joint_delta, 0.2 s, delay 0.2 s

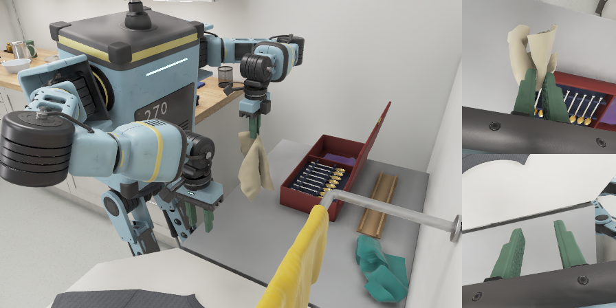R joints 113 47 -121 128 84 -68 -10, 335 -202 173, 1 0 -100, -100 0 -1, 37. L joints 95 42 -83 133 91 -95 91, 298 149 254, -1 1 -100, 0 100 1, 10. Torso joints 511. Base. Camera 747 -718 750, -45 73 -50, 86 51 -2

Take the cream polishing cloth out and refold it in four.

R502501501502500499500500 L513379483464497509585496 B500500500
